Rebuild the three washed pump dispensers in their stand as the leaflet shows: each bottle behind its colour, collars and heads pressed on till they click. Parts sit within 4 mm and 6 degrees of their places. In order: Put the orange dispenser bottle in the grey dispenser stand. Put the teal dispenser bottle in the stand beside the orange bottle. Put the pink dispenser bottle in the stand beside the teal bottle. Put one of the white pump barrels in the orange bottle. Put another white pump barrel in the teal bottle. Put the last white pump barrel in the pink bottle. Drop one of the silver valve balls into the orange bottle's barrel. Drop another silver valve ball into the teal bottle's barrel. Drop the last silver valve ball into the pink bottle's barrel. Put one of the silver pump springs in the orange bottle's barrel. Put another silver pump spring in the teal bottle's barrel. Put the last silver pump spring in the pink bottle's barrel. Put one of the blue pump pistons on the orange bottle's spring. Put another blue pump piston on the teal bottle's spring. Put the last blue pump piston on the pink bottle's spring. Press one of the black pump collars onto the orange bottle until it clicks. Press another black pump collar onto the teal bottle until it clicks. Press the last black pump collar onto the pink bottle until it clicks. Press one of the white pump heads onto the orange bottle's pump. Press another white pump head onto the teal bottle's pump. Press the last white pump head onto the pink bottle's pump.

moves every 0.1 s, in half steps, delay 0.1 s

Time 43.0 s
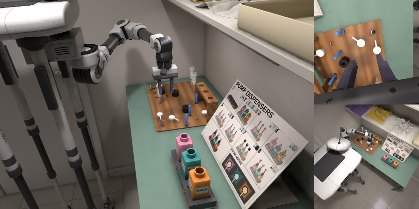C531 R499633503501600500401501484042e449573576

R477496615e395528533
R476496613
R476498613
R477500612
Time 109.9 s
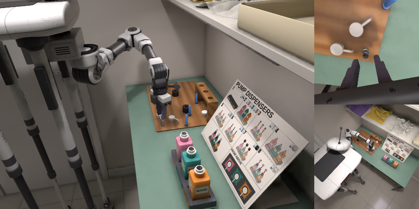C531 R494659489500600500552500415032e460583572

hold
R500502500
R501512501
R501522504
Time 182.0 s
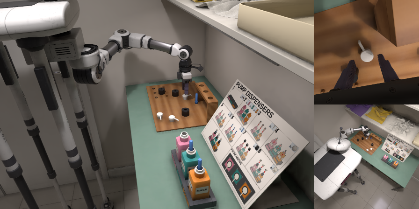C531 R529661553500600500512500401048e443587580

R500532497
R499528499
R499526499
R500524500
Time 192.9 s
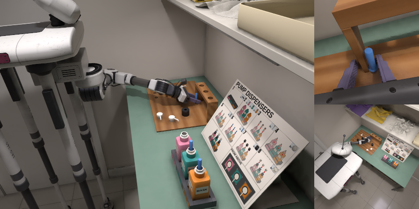C531 R547671544588547512514500401040e417644583

hold
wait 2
R492500500
R482500498
R476500497
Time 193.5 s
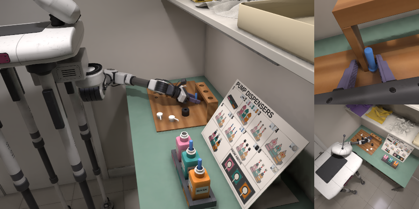C531 R546671544588547512514500401040e417644583

R478500496
R482498495
R483494491
R475484490
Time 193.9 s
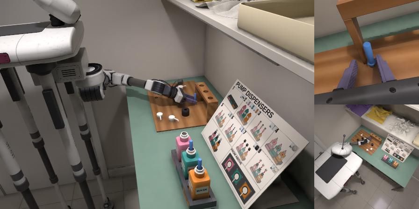C531 R542670543588547513514500401040e413645583

R465476491e471480504
R465476494
R475484496
R487494498
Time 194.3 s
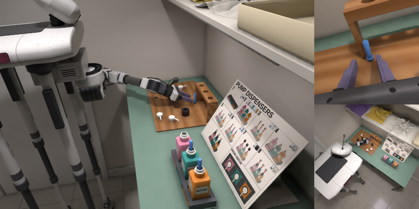C531 R535666541588547512514500401040e408642583

hold
hold
hold
R495490494500482500500
R489480488500462500500e564528496
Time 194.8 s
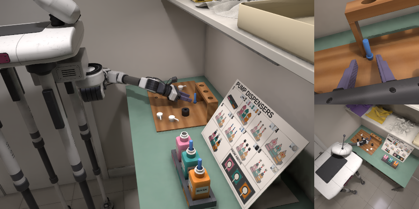C531 R534666541587547513515500401040e406641583

R494478481499448501500e613490503
R504482483499442501488e653440502
R513486485501436501500e683414488
R516486485503434500500e689416461
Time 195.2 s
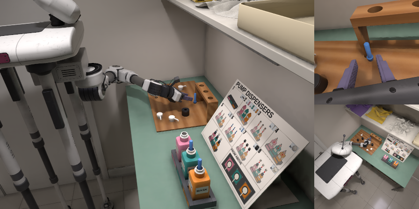C531 R533662538577548542548499413037e426639583

R516486482501438499500e667430446
R512488484501448499500e629440446
R506492489503468500500e577460463
R502496496501486501500e532484482
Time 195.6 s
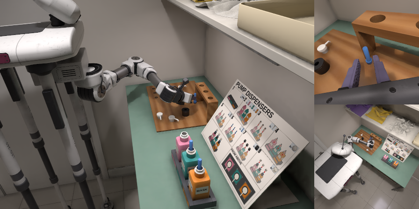C531 R536660535555547569578500438028e458625575

hold
hold
hold
hold
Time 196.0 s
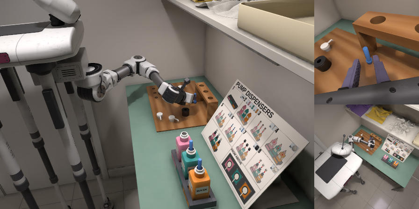C531 R536660534553547571580500440028e462623572

R489490485496500501500e507480496
R479482468491500505500
R471480453479500516500
R471488450466500525529
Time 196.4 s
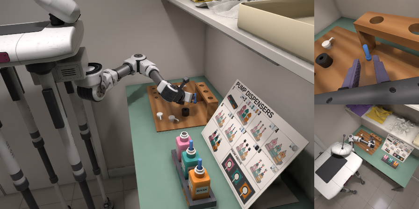C531 R534657530552551569580500440028e463620572

R474494453454500533500
R479498459450500537500
R482504462447500540500
R485506465446500541500
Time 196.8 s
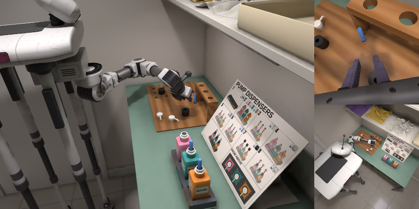C531 R528656521536580548580500440032e464626571

R486508467444500540500
R487510468446498538500e479432519
R489518470453498534500
R490516480465498527500
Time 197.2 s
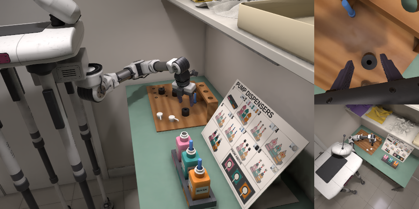C531 R526658514510599514580500440057e463629572

R494516484477502516500
hold
hold
hold
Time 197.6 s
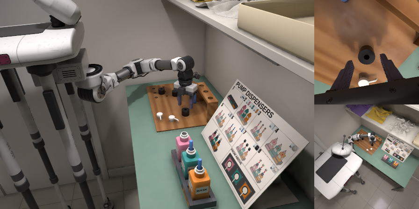C531 R524660512500600500580500440057e461627573

hold
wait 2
R500514500e496490504
R500526500e490478507
R500532500e490476507
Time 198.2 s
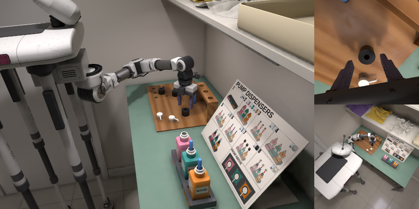C531 R524661512500600500580500440057e461626573

R501528499e493480507
R500534500e494494505
R500526500e496492504
R499516501
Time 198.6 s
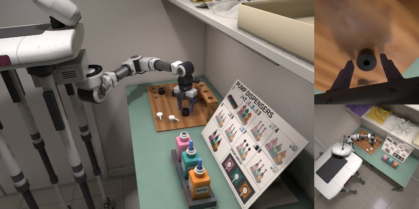C531 R525668512500600500580500440057e459623574

hold
hold
R501500499500500500472
hold
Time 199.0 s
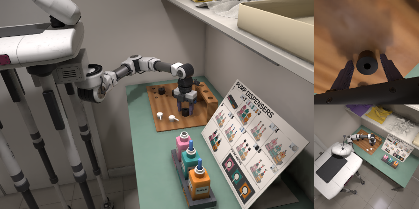C531 R524670512500600500580500440057e459622574

hold
hold
hold
hold
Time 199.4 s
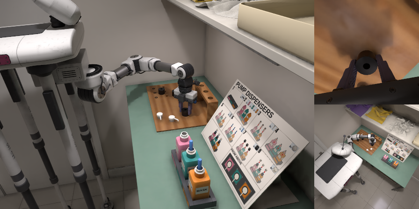C531 R525670512500600500580500440040e459622574

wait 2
R493482504
R484464509
R462462521
R439476534
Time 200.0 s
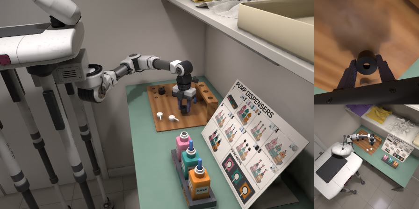C531 R522665513500600500580500440040e458620575

R418490544e407468538
R413502547e396470537
R429516537
R454526523
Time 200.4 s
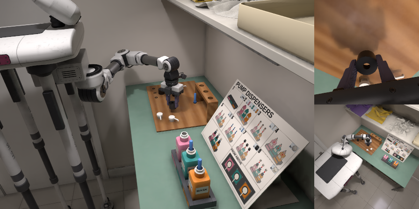C531 R506664522501600500580500440040e441616582

R480522510
hold
R500500500
hold
hold
